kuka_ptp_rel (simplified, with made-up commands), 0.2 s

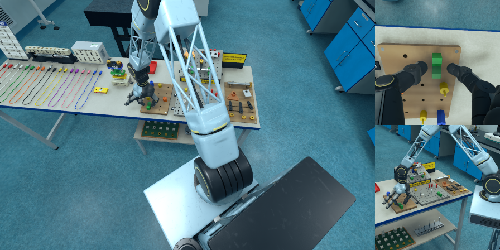R joints 9 42 11 110 -12 27 -40, 693 6 61, 4 4 -100, 64 77 5, 36, tips 0 -31 176, 30 125 157, 0 28 178, -30 124 157. Torso joints 624. Camera -3 165 875, 44 -29 -85, -55 -83 0

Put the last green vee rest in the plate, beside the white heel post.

PTP_REL {A1 0.26, A2 1.19, A3 0.19, A4 -0.31, A5 -0.21, A6 -0.46, A7 -0.49}
GRIP(28.3)
SET_thumb({thumb_x 0.0, thumb_y 1.9, thumb_z -0.1})
SET_middle({middle_x 0.0, middle_y -2.1, middle_z 0.0})
